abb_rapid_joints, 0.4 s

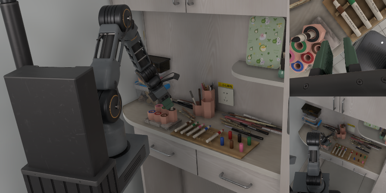R joints 0 31 118 -54 28 99, 499 -72 129, 22 -38 -90, -79 -61 6, 23. Torso joints 504. Base. Camera -865 -592 776, 84 39 -38, 37 -92 -11
MoveAbsJ [0.2,31.1,117.6,-54.0,28.0,99.1], vmax, fine, tool0;
g_MoveTo 22.6;
Set_torso [503.5];
Set_base [0.0,0.0,0.0];

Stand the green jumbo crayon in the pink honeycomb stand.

MoveAbsJ [9.0,33.8,110.8,-18.1,32.5,55.2], vmax, fine, tool0;
Set_base [0.2,0.0,0.0];
